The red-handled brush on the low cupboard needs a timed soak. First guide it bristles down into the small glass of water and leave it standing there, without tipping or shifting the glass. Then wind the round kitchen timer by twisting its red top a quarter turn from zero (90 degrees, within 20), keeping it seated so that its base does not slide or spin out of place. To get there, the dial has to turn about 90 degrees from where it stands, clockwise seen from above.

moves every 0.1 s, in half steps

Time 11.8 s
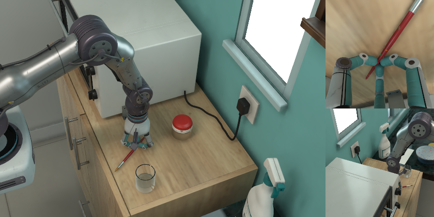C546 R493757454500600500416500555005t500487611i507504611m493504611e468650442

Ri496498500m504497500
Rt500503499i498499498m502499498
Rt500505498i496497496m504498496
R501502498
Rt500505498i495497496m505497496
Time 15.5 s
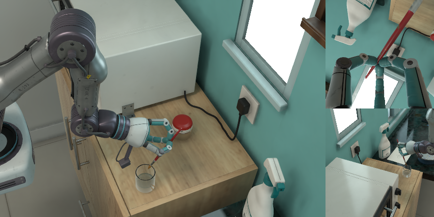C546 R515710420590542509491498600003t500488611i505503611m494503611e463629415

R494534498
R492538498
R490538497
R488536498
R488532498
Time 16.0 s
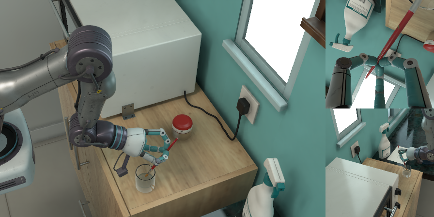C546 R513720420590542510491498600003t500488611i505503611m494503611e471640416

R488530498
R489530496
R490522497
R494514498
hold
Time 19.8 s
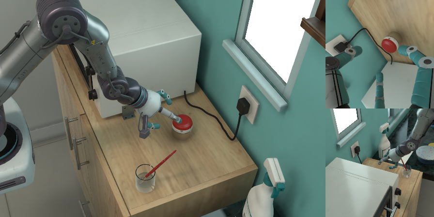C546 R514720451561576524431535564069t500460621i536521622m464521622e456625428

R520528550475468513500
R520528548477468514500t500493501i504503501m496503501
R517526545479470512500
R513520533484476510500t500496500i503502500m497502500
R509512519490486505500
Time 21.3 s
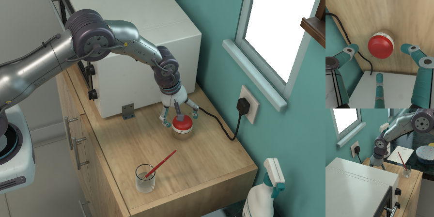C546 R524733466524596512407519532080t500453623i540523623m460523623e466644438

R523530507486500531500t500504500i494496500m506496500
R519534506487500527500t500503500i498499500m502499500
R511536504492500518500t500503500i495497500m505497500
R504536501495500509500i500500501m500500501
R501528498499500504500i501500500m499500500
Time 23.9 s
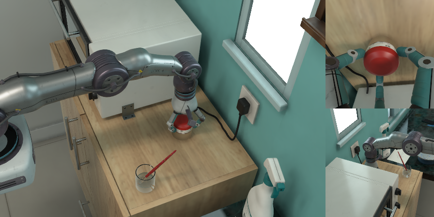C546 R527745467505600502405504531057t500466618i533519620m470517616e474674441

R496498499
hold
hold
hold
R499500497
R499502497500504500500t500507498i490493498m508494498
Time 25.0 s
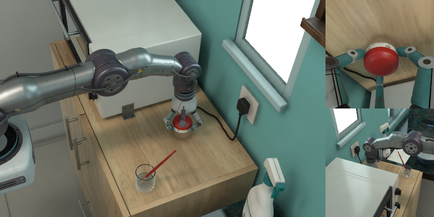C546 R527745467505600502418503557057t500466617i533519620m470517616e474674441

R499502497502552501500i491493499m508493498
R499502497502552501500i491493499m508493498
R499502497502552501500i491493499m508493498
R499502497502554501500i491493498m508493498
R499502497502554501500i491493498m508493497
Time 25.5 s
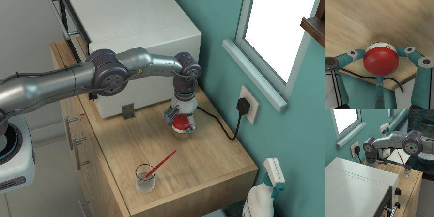C546 R527745466505600502458500591057t500467617i533519620m470517616e474674441

R497502497502552501500i491493498m508493497
R497504497502552501500i491493498m508493497
R499504497502552501500i491493498m508493497
R499502497502552501500i491493498m508493497
R497502497502552501500i491493498m508493497
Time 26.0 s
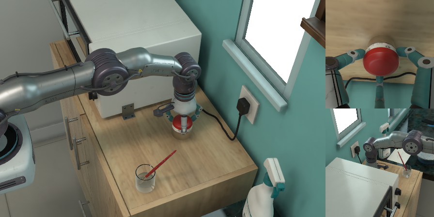C546 R527745466505600502500498600057t500467617i533519620m470517616e474673441

R497504497502552501500i491493498m508493497
R499504497502546501500i491494498m508493497
R499502497502538501500i491494499m509493498
R499502497502522501500i491494499m508493498
R499502497500508500500i491494499m508493498
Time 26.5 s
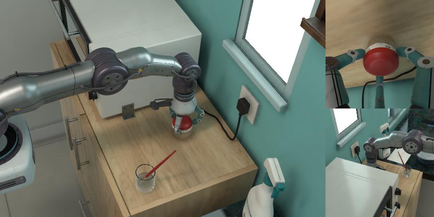C546 R526745466505600502536496593057t500467617i533519621m470517616e474673441

R499502497500502500500i491494498m508492497
Ri491494498m508492498
R499498497i491494498m508492498
Ri491494498m508492498
Ri491494498m508492497
Ri491494498m508492497
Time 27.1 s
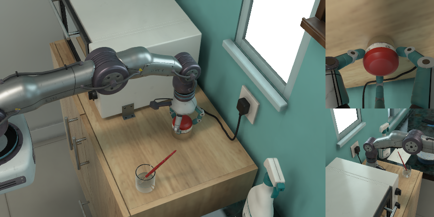C546 R526745466505600502536496593057t500466617i533519621m470517616e474672441

Rt500505499i493495499m507493498
Rt500502500i497498500m503497500
Rt500499501i501500501m499500501
Rt500498503i502501503m498501503
Rt500496505i503502502m497502505
hold
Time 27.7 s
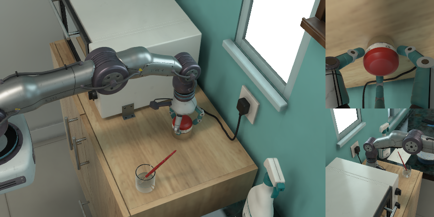C546 R526745466505600502536496593063t500464620i535520623m467519619e474672441

Rt500496503i501500500m497502504
Rt500497501m497502502
Rt500495500i502501500m497502501
R499494497t500496500
R499486497501500498500t500495500i504502500m496502500
R497474497501500496500t500496500
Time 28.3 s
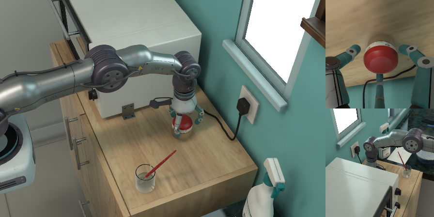C546 R527743466506600503536495593075t500456623i538522623m462522623e473670441

R495460496504500495500
R489452494506500487500t500496500i504502500m496502500
R480450490511500478500
R469450484513500471500t500496500i504502500m496502500
R464452480516500469500
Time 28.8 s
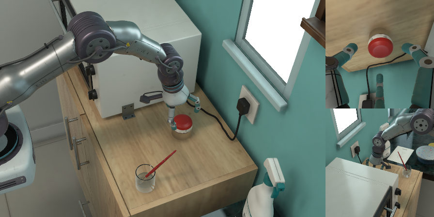C546 R522731464525596512534480592085t500451623i543525623m457525623e467646438

R464456480516500469500t500497500i503502500m497502500
R468460482515500471500m498501500
R475468486512500476500t500498500i502501500m498501500
R483478488507500485500
R492490493504500493500
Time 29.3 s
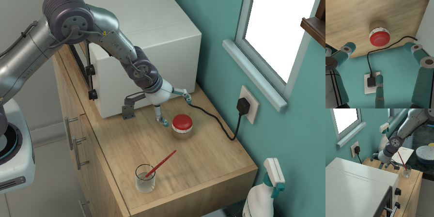C546 R516722461544587521528464589091t500448623i545526623m455526623e458629433

R497496497
hold
hold
hold
hold
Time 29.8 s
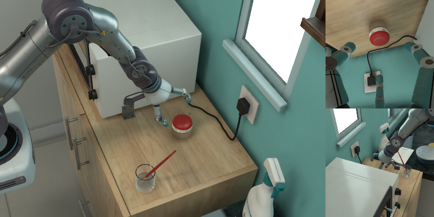C546 R516722461545587521528464589091t500448623i545526623m455526623e457629433

hold
hold
hold
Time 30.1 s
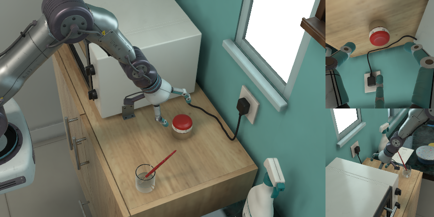C546 R516722461545587521528464589091t500448623i545526623m455526623e457629433

hold
hold
hold
hold
hold
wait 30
done
